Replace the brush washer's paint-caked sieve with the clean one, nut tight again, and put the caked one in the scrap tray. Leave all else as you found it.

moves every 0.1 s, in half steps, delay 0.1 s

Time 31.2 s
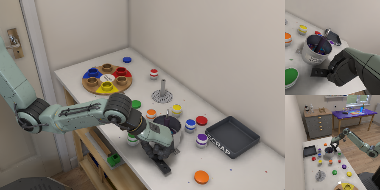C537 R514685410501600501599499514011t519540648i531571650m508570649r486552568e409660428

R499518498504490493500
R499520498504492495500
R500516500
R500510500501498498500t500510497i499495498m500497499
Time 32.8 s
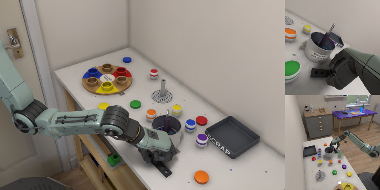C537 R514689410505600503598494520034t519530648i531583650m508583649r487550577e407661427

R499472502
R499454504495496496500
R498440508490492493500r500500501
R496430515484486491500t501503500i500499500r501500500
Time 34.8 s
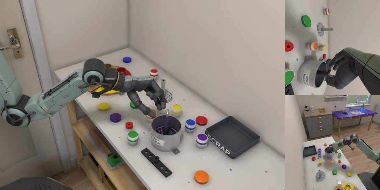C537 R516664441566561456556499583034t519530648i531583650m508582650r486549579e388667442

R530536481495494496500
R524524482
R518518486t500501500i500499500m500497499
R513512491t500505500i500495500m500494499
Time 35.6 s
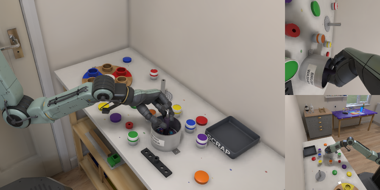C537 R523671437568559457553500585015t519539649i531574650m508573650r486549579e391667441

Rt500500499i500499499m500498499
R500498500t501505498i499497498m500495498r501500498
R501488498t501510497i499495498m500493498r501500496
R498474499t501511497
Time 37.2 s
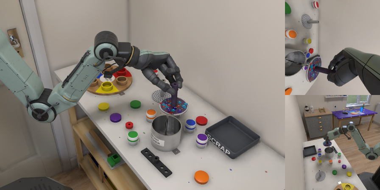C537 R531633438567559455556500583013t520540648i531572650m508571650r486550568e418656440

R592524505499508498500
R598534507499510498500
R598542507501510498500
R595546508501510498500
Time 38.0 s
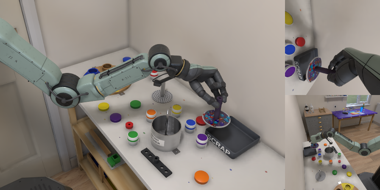C537 R571651440559559445568501573013t520540648i531572650m508571650r486552567e438642445

R567548504501506498500
R561546505501506498500
R548540505
R534530503501500498500
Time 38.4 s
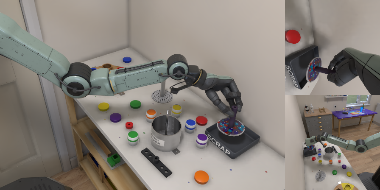C537 R585661441556559442571501570012t520540648i531572650m508571650r486552567e447632446

R518522501501500498500
R506516500
R500510500500500500500
R500504500
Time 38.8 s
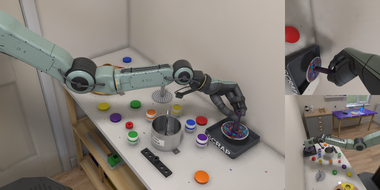C537 R587665441556559442572500570012t520540648i531572650m508571650r486552567e450629447

hold
hold
hold
R499506502504500501500
R501516502508500502500
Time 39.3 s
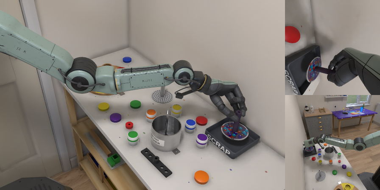C537 R587665441556559442572500570012t520540648i531572650m508570650r486552567e450629446

R501530502508500502500
R499540502
R498536499
R498526499
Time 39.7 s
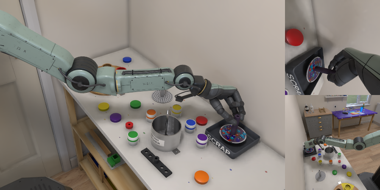C537 R588673441555562445572498570012t520540648i531572650m508570650r486552567e450628446

R499516502
R499508502t500509498i499495499m500496499
R500504500t500503499i500498499m500499499
Rt500499500i500501500m500501500
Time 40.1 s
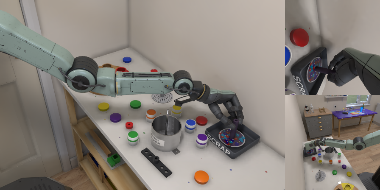C537 R588676441556562445572498570013t520540648i531573650m508571650r486552567e451628446

R500500500
Rt500499500i500501500m500501500
Ri500501500m500501500
Rt500497500i500503500m500503500
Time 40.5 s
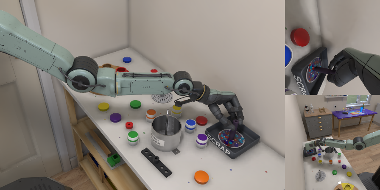C537 R588676441555562445572498570016t520538649i531574650m508572650r486552567e451628446

Rt500494500i500507500m500508500r500498503
Rt500492500i500508500m500510500r500497507
Rr500497508
Ri499503500r500498508
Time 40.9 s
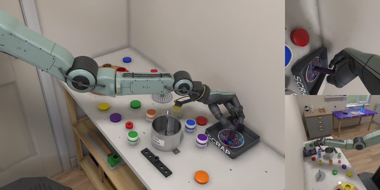C537 R588676441556562445572498570030t519532649i531581650m508581650r486550572e451628446

R499498502m500501500r500499506
R492492508
R483482516
R474472526499498502500
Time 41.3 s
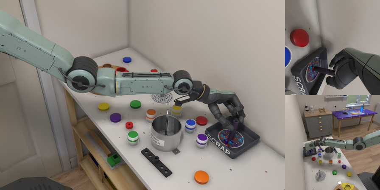C537 R586675443555562445572498570034t519530648i530583650m508583650r486548579e448631447

R464466533500496500500
R451468542498494499500
R440470550498490499500
R434472556498486499500
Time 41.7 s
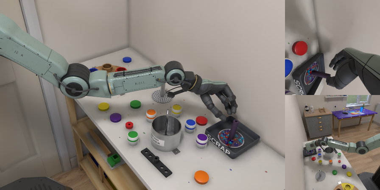C537 R577668451558562447569498573034t519530648i530583650m508583650r486548579e439641449

R430478557498484499500
R428482559498482499500
R428486559500480500500
R428490559500480500500
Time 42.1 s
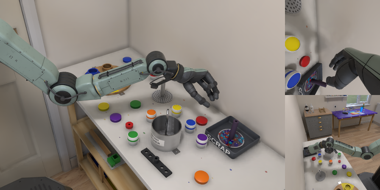C537 R562663464565561454558498581034t519530648i530583650m508583650r486548579e426651451

R428494557498480499500
R428496559498478499500
R430498557499478498500
R429502559499478498500
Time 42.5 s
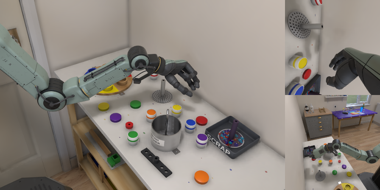C537 R546661477573559465544499590034t519530648i530583650m508583650r486548579e414658452

R428504559498478499500
R428508559498478499500
R429512559500480500500
R429516561500480500500
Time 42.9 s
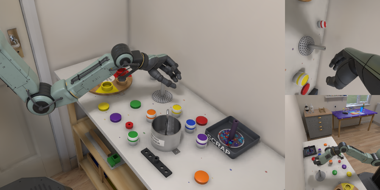C537 R530662490578558477529499596034t519530648i530583650m508583650r486548579e403663453

R429520561498482499500
R437522555500486500500
R450524546500488500500
R467522535500492500500
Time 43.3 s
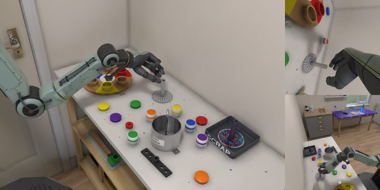C537 R515666503581557486517500599034t519530648i530583650m508583650r486548579e393666452

R481518522500496500500
R495514511
R503508503500498500500
R506504502
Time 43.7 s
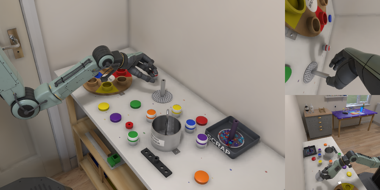C537 R512670507581557488514500599034t519530648i530583650m508583650r486548579e391666452

hold
hold
hold
R511508497
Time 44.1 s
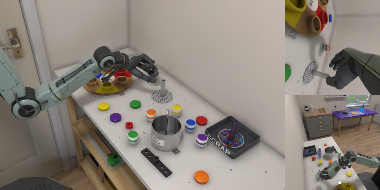C537 R512670508581557489514500599034t519530648i530583650m508583650r486548579e391666452

R522516496
R531522494
R535526495
R530522496
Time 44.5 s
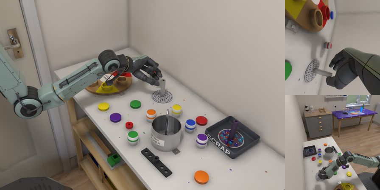C537 R519675507581557489514500599034t519530648i530583650m508583650r486548579e395665453

R524516496t500501500i500499500m500498500
R516512496t500505500i500495500m500494500
R511506499t500508500i500492500m500491500
R504502501t500511500i500490500m500489500
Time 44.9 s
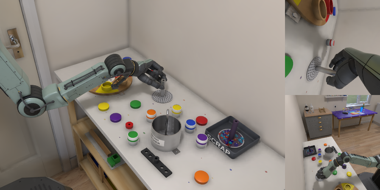C537 R523678506581557489514500599026t519534649i531579650m508578650r486548579e397664453

Rt500510500i500490500m500494500
Rt500503500i500495500m500494500
R500500500i500499499m500498499
Rt501506498i499498499m500496498r500500498
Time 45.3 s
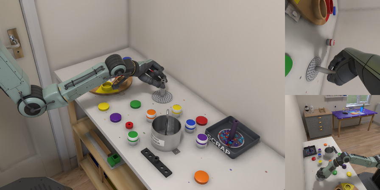C537 R523678506581557489514500599015t519538649i531572650m508571651r486548579e398664453

R500490500t502512496i499496498m500495497r500500496
R500476500t502513496i499495498
R500458500t501513496i499493498m499493497r500500496
R501444498r500500497
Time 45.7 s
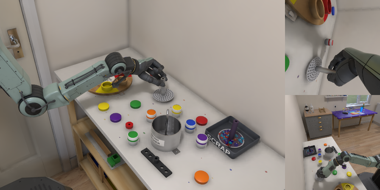C537 R523673506581557489514500599013t520540648i531573650m508571650r486548575e399664454

R499432487500504500500t500511497r500501497
R499424473500508500500m500494498r500501497
R500424454500512500500
R501430438499514502500r500501497
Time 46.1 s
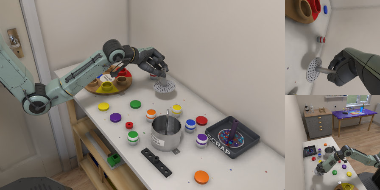C537 R523657500581557485519500598012t520540648i531572650m508570650r486549571e403662454

R500436427500514500500
R501442423500516500500
R500452419500518500500r500501498
R500456417500518500500
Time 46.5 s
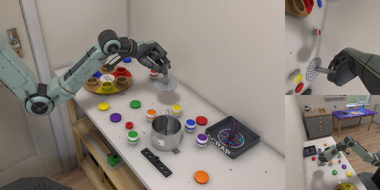C537 R523644483578557476530500595012t520540648i531572650m508570650r486550569e407661451

R499462415500518500500
R500464413500518500500
R500468411498518501500
R500472411498518501500
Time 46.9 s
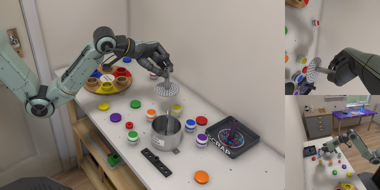C537 R522636463574558466542500591012t520540648i531572650m508570650r486551568e410660447

R500480411500516500500
R500484413500514500500
R498490425498510499500
R498498439498508499500
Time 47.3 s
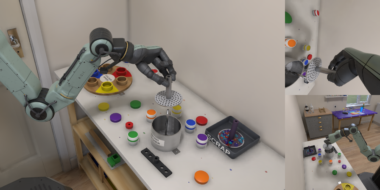C537 R522633444571558459551500586012t520540648i531572650m508570650r486551568e412660441

R499506458500506500500
R501510475500504500500
R499512487
R499510496
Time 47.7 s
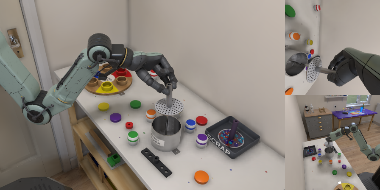C537 R522635437569558457553500585012t520540648i531572650m508570650r486551568e410660439

R500506500
R499504502
hold
hold
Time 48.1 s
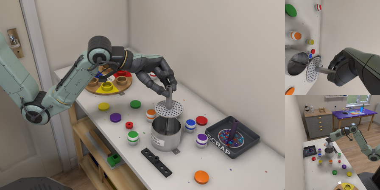C537 R522636437569558456553500585012t519540648i531572650m508570650r486551568e409661439

R500500500
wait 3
R500500500503500505500
R502502499506500508500
R504502499508500508500
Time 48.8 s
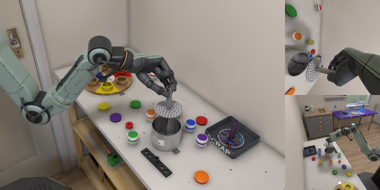C537 R522636437568560457553500585012t519540648i531572650m508570650r486551568e411660439

R504502501506500508500
R502502501
R500504500502500501500
R498504499
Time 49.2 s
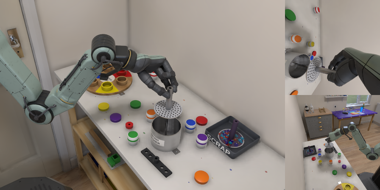C537 R523637437565564459553499585012t519540648i531572650m508570650r486551568e413659438

R500506500
R500506500
R500506500
hold
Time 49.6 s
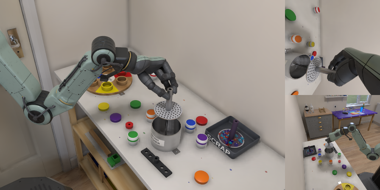C537 R523639437565564460553499585012t519540648i531572650m508570650r486551568e412659438

hold
hold
R500514500
R500530500
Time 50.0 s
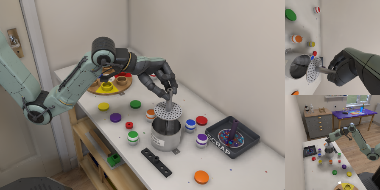C537 R523640437565564460553499585012t519540648i531572650m508570650r486551568e411660438

R500550500
R500564500
R500572500
R498572501500500500500
